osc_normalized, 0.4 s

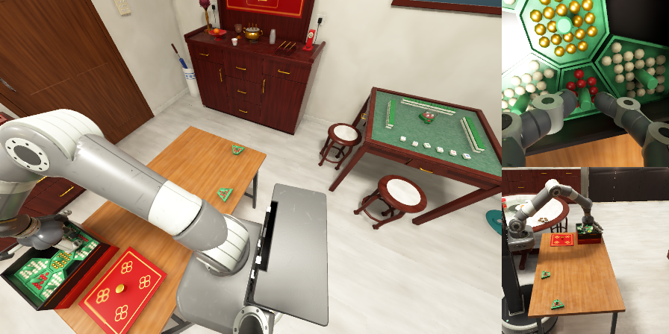R 677 95 109, 9 -4 -100, 90 -42 10, 16, tips 0 -21 175, 30 123 158, 0 19 178, -30 122 159. Base. Head -76 53. Camera -42 85 811, 15 -58 -80, -97 -25 0

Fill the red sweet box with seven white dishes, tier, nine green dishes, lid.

[0.004, -0.004, 0.287, 0.000, 0.000, 0.000, 0.75, 0.000, 0.000, 0.006, 0.000, 0.000, 0.000, 0.000, 0.000, 0.000, 0.000, 0.010, -0.017, 0.000, 0.000, 0.000, 0.000, 0.000]
